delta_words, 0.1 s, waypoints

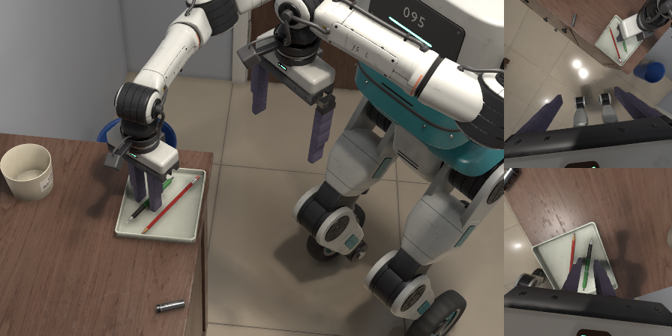R -152 1131 874, 0 100 0, -82 0 57, 27. L 95 888 839, 0 100 0, -65 0 76, 128. Camera 1928, 3 76 65, 100 -4 0

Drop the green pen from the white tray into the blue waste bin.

R right 0 cw 1 close 27 L right 0
